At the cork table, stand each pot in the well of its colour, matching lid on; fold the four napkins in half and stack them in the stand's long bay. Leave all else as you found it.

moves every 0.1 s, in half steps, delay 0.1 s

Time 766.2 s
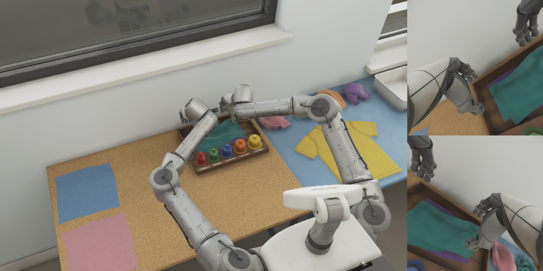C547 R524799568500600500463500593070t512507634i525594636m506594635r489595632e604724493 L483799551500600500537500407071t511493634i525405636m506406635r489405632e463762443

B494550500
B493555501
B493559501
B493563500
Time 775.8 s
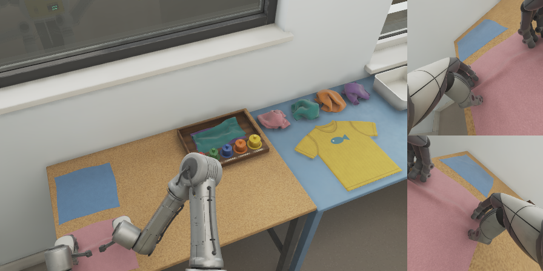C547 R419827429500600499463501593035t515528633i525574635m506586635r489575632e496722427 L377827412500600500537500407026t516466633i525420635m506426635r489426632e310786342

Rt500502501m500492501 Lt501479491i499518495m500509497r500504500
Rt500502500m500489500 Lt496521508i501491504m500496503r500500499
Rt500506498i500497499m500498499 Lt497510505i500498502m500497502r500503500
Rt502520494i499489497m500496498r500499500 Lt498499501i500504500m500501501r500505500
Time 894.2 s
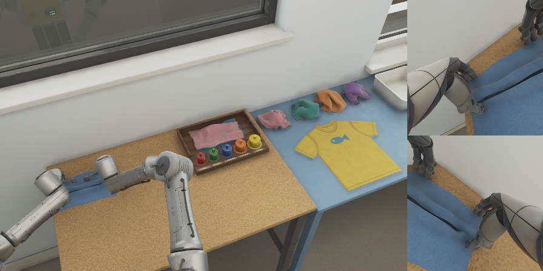C547 R389826505497600507463493593074t511506634i525596635m507596635r489597631e474738443 L346826490497600506537507407074t511493634i525404635m506403635r488403632e322784380

Rt500503501
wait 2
R502502498504500502500t500502500 L500502498504500502500t501496501
R502500496506500502500 L502500498506500504500
R504500494508500502500 L502500494508500504500
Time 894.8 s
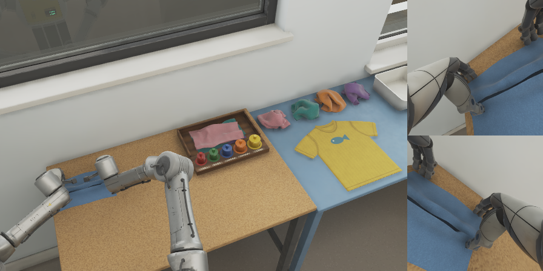C547 R389826505496600508463491593073t511506634i525596635m507596635r489597631e474739443 L346826490497600508537508408073t511493634i525404635m506403635r488403632e321784380

R504500492508500504500 L504502492510500504500t500497500
R504500490508500504500 L504502490510500504500
R506502488508500504500t500499500 L506502488508500504500t500499500
R506502484508500504500t500497500 L508502484508500504500t500502500
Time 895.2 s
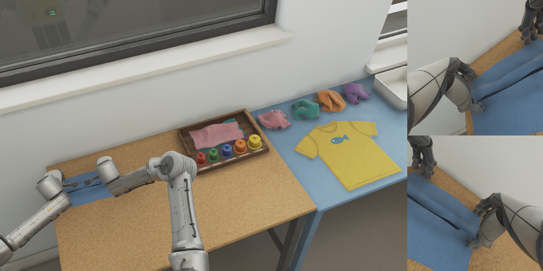C547 R390826504495599513464486592070t512510634i525596635m507597635r489597631e477739443 L346825488494599513537515408070t512490634i525404635m506403635r488403632e320786378

R506504482508500504500t499495499 L508502484508500504500t499504500
R506504482506498504500t499492499 L508504484508500502500t499508499
R506504482t498490499 L508506482t498510499
R508506482502500500500t498489500 L508506482t498512499
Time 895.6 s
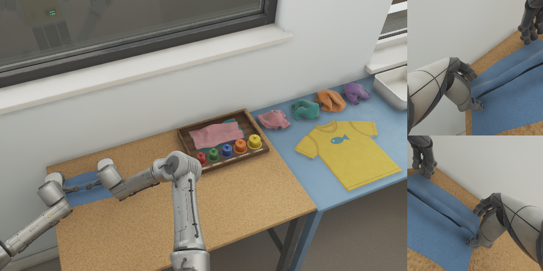C547 R391825501493598518463480591068t512512634i525596635m507597635r489597631e480741444 L347825486492598518537520409065t513485634i525404635m506403635r488403632e317788375

R508506482t498488500 L508506484t498514500
R506506484t498487500 L508506484t497515500
R506506482t498486499 L508506484t497516499
R506506482t498486499 L508508484t497517499
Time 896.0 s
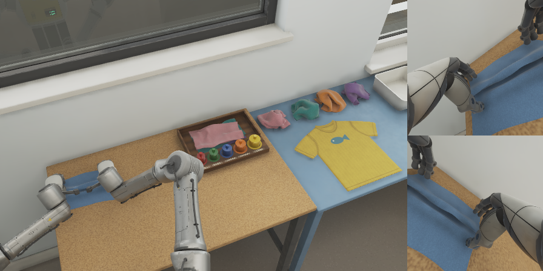C547 R392825498493598519464480591070t512510634i525596635m507597635r489597631e482740444 L348825483492598518537520409069t512489634i525404635m506403635r488403632e316789373

R508506482t498486499 L508508482t497517498
R508506482 L508506482
R508506482t498487498 L508506482t498516498
R506506482 L508506482
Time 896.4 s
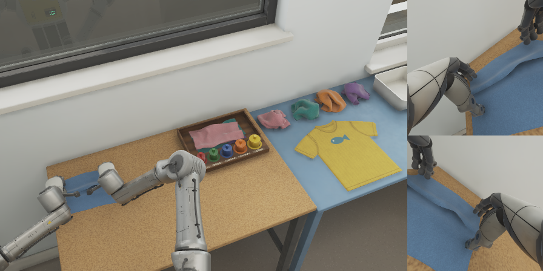C547 R393825495493598519464480591074t511506634i525596635m507597635r489597631e484740444 L349825480492598518537520409075t511495634i525404635m506403635r488403632e315790372

R506506482 L508506482
R508506482 L508506482
R508504482 L508506484t498510498
R508506484t499492499 L508506484t499509498
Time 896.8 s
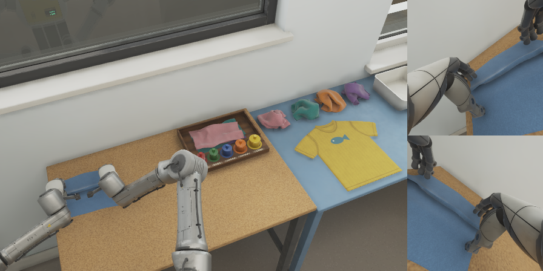C547 R394825492493598518464480591078t511502633i525596635m507597635r489597631e485739444 L350825476492598518537520409078t511497634i525404635m506403635r488403632e314791370

R506506484t499494499 L508506484t499507498
R506506482t499495499 L508506482t499506499
R508506482t499496499 L508504482t499504499
R508504482t500497499 L508504482t500503499
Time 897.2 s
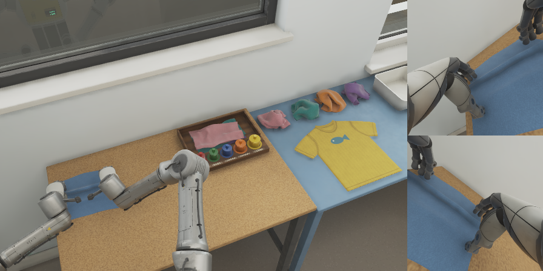C547 R395825489493598518463480591077t511503633i525596635m507597635r489597631e487739444 L352825473492598518537520409076t511496633i525404635m506403635r488403632e313791369

R508504482t500497499 L508504484t500503499
R506504484t500498499 L508504484
R506504484t500499500 L506504484
R506504482t500497500 L506504484t499507499
